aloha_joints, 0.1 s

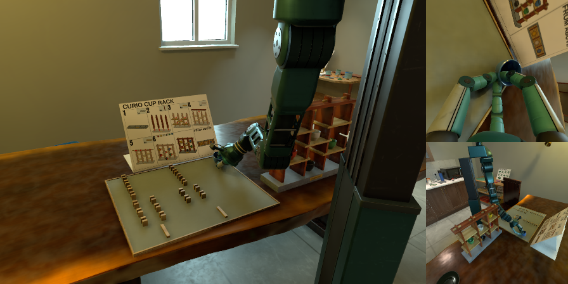R joints 75 16 73 42 -84 15, 330 -453 30, 51 -57 -64, -44 -82 38, 4, tips 0 -9 152, 11 6 152, -8 4 152. Torso joints 707. Base. Camera 125 656 605, 20 -90 -39, -98 -22 2
[1.309, 0.286, 1.269, 0.738, -1.468, 0.271, 0.03, 0.000, -0.009, 0.152, 0.011, 0.006, 0.152, -0.008, 0.004, 0.152, 0.707, 0.000, 0.000, 0.000]

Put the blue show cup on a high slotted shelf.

[1.309, 0.281, 1.330, 0.735, -1.509, 0.307, 0.00, 0.000, -0.005, 0.151, 0.003, 0.002, 0.149, -0.003, 0.002, 0.150, 0.707, 0.000, 0.000, 0.000]
